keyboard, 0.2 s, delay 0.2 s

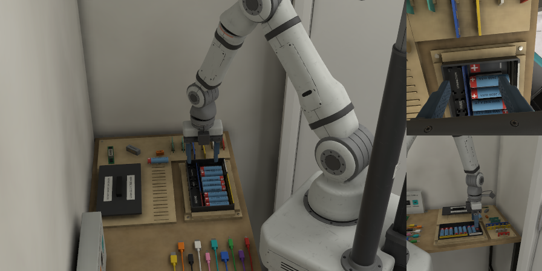R 1 1049 1415, 0 100 0, 100 0 9, 68. Base. Camera 1102, 0 56 83, 100 0 0

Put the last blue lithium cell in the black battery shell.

> a41 w13
